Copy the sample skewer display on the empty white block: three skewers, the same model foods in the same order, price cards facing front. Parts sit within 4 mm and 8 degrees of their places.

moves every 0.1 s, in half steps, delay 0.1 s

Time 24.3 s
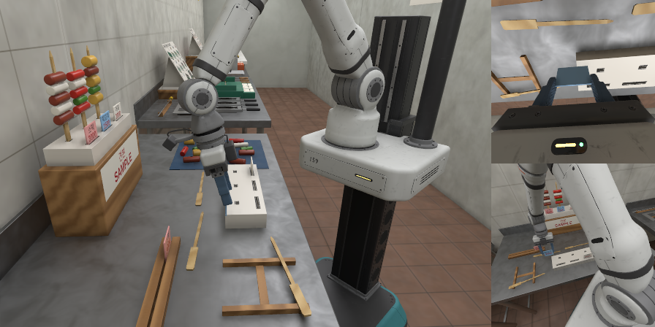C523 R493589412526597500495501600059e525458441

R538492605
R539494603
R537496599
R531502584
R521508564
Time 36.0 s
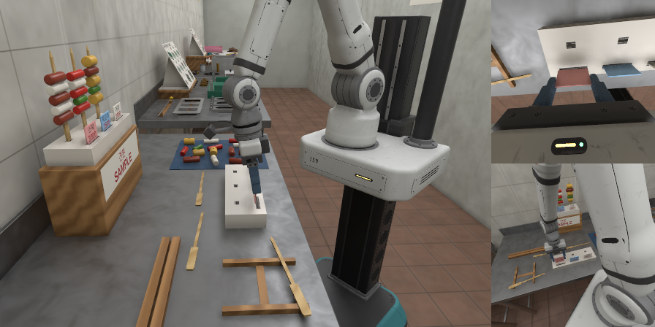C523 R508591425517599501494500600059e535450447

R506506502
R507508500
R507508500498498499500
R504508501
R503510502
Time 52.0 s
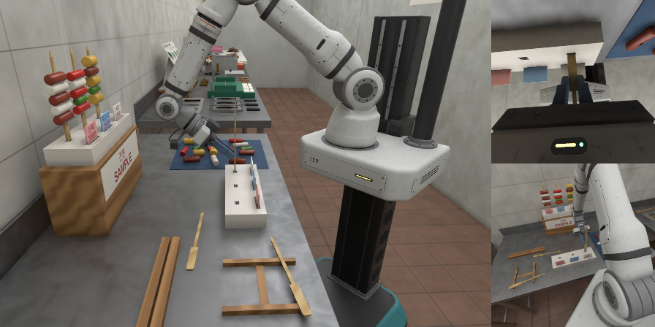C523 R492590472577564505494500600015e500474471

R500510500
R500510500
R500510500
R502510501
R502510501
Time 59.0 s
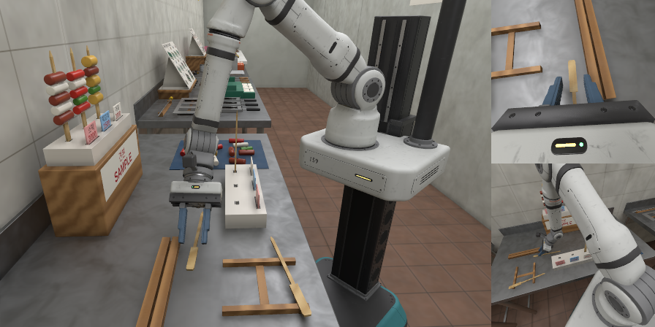C523 R474606387499571429400500501037e504477442

hold
R500500500
R500502500498500499496
R501506498
R501512498500500500494
R501518498
R501518498
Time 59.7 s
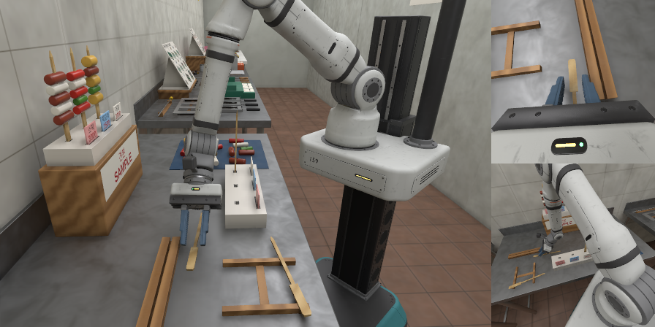C523 R474608387499570429400500501030e503479441

R500514500
R500508500
hold
hold
R500500500501498498470
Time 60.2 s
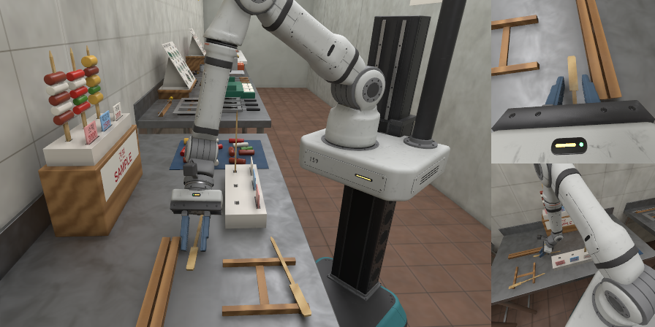C523 R474611387499570429400500501030e502481441

hold
R500500500500500500500
hold
hold
hold
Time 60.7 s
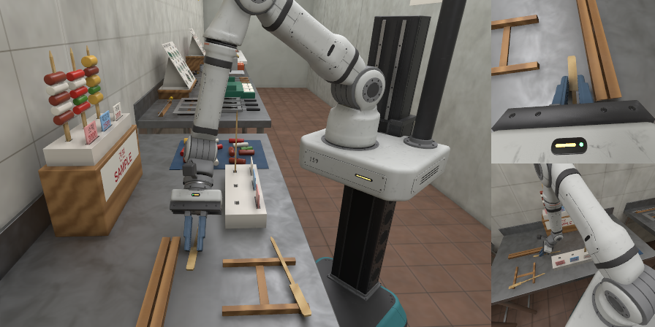C523 R474611387500570429400501500015e502481441

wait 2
R500490500
R502478501
R503462510503502500500
R504452518507506500500
R508452536513512500500
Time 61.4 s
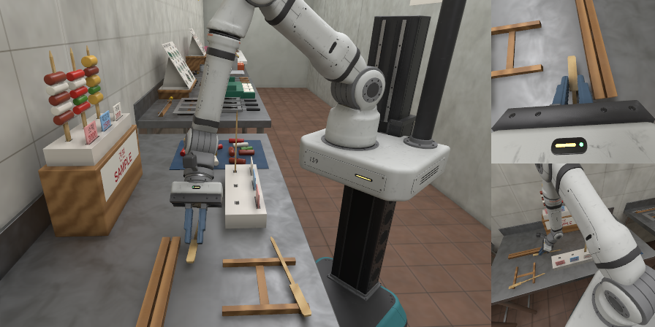C523 R474605388499571430400500501015e504477442

R513460553518518499500
R516468568522522497500
R518476575525524497500
R518478579526526495500
R519478580528526493500
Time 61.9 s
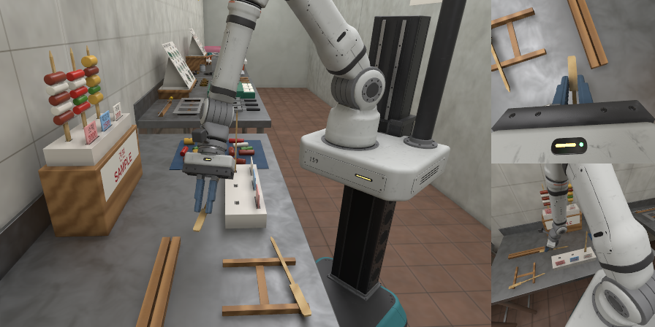C523 R478596404489583446402500520015e516462449

R520478579527526491500
R520480576527526491500
R517484563526524489500
R514486551523524490500
R510490540520522490500
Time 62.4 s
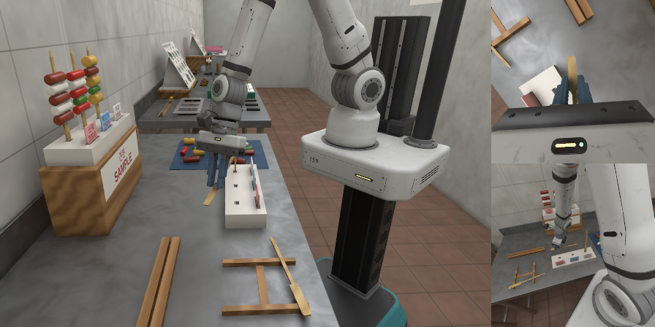C523 R483590424487594470409501542015e528452455

R508494529520520490500
R507496523520522487500
R509498522521524486500
R506496525522526484500
R508494526523528483500
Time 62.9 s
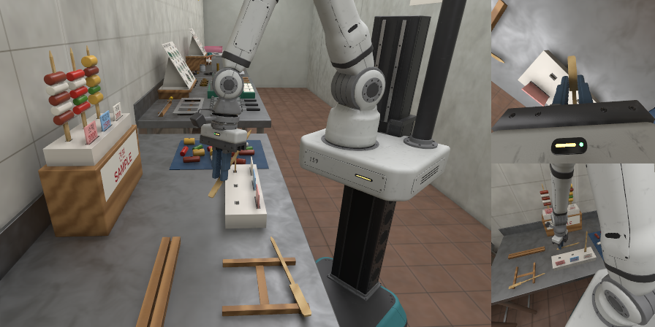C523 R485589431493599490420500560015e532450455

R509494524522528481500
R511494521519526482500
R510494520517526481500
R510494520517526478500
R511494521517526478500
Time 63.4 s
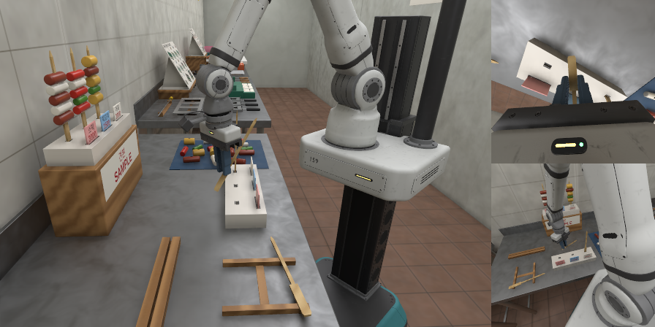C523 R488587437511599508437500578015e530451453

R513492520515526477500
R512492517515526477500
R511492519514526475500
R511492519511526476500
R512492517509526474500
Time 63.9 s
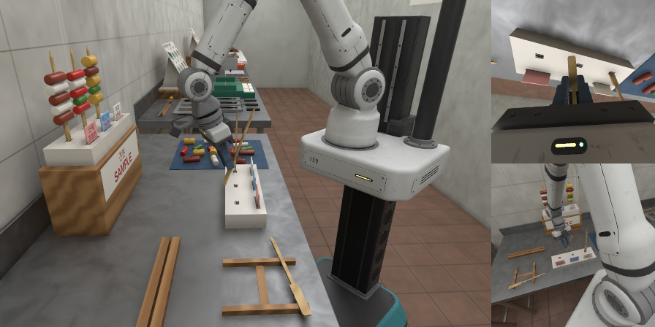C523 R491585442535592516458500591015e523456453

R513490515509526474500
R511490516509526474500
R512492514508526473500
R512494514505524474500
R510498513503522477500
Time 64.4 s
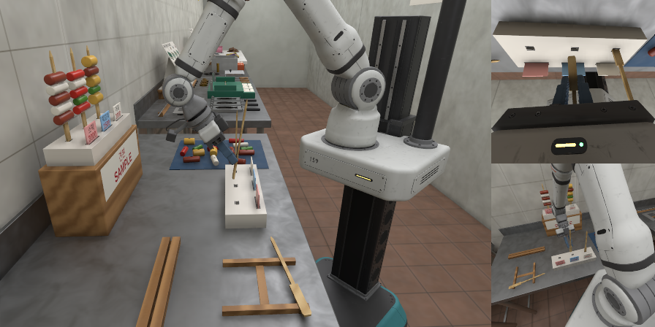C523 R494583446559580512482499598015e515461455

R508506509502518481500
R505514506501514486500
R503518502502508491500
R500514503
R502508501
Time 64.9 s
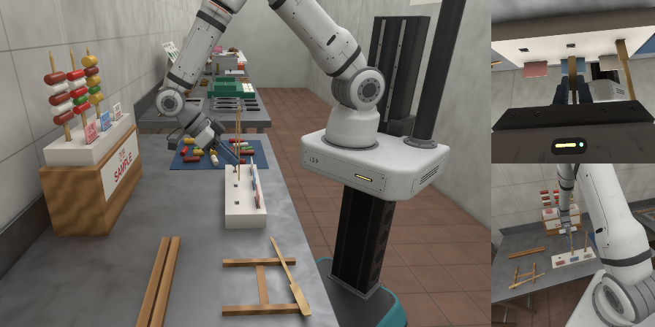C523 R496585448571571505494499600015e508467458

hold
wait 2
R498500499
R497502500
R494504501
R494506501
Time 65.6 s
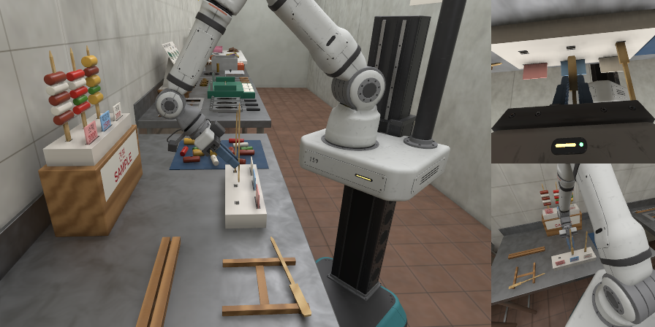C523 R496586448570571505494499600015e507468457

R493508500
R493508500
R494508501497500500500
R496510502
R497510500
